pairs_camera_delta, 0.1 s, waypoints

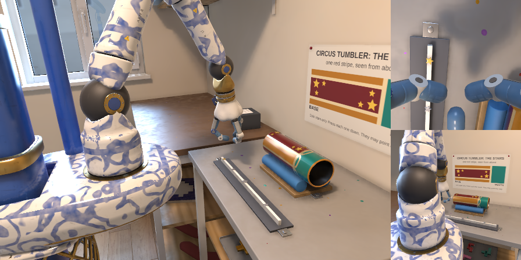R 126 32 929, 20 87 45, 97 -11 -21, 21, tips 0 -18 133, 16 9 133, -16 9 133. Base. Camera 429, -6 -95 -32

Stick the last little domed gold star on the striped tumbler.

position x=-29 y=+58 z=+24 rotation rx=-4.9 ry=-5.0 rz=+8.2 grip=-1 thumb thumb_x=+0 thumb_y=+0 thumb_z=+0 index index_x=+0 index_y=+0 index_z=+0 middle middle_x=+0 middle_y=+0 middle_z=+0 | base forward=+0 left=+0 turn_left=+0.0
